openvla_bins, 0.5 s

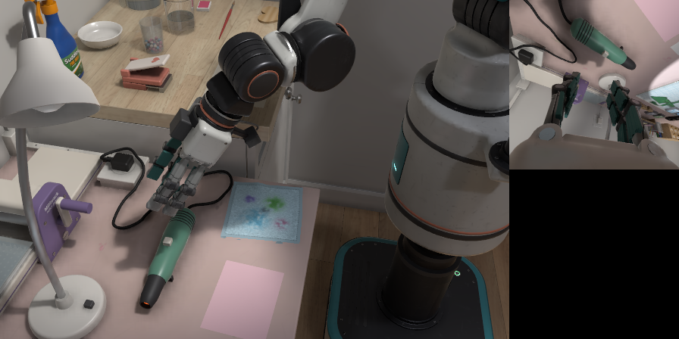R -145 29 791, -56 67 49, 15 67 -73, 60. Camera 724, 0 -74 -68

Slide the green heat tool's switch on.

129 122 125 127 127 128 254
